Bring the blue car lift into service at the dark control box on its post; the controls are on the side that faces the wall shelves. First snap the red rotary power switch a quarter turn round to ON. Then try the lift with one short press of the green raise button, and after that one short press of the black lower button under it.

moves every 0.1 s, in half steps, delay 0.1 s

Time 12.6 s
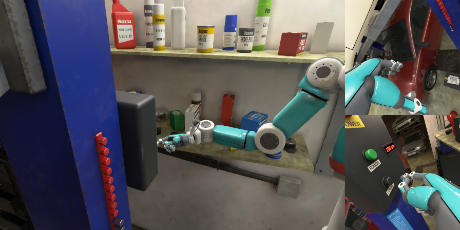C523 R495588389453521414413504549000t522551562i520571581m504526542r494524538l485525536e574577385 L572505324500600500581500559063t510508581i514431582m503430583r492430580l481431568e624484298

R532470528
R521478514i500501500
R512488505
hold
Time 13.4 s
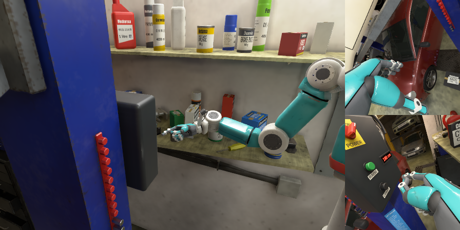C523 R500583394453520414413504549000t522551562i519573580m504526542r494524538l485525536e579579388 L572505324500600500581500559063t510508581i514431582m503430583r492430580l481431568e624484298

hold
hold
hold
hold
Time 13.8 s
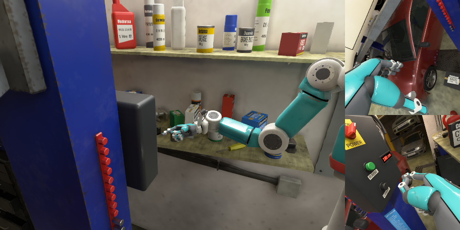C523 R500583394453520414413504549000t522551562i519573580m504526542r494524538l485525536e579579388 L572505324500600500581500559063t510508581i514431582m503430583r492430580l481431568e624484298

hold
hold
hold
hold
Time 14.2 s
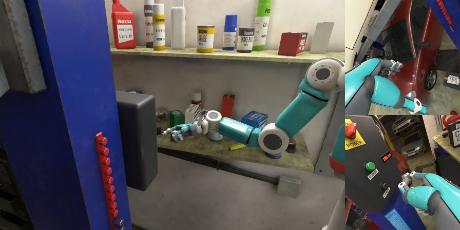C523 R500583394453520414413504549000t522551562i519573580m504526542r494524538l485525536e579579388 L572505324500600500581500559063t510508581i514431582m503430583r492430580l481431568e624484298

done
